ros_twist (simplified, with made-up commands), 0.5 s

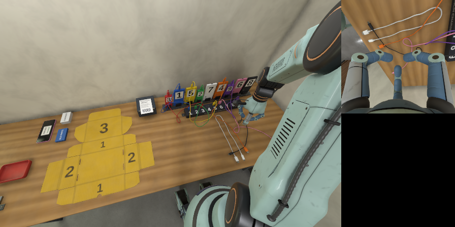R 304 -278 935, -12 0 -99, 65 -75 -8, 26, tips 0 -21 133, 18 11 133, -19 10 133. Base. Camera 43 193 1509, 56 -14 -82, -24 -97 0

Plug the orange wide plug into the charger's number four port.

twist: {linear: {x: -0.120, y: 0.057, z: 0.022}, angular: {x: -0.25, y: 0.06, z: -1.62}}
gripper: {position: 0.026}
thumb: {thumb_x: 0.000, thumb_y: 0.000, thumb_z: 0.000}
index: {index_x: 0.000, index_y: 0.000, index_z: 0.000}
middle: {middle_x: 0.000, middle_y: 0.000, middle_z: 0.000}
cmd_vel: {linear: {x: 0.000, y: 0.000}, angular: {z: 0.000}}
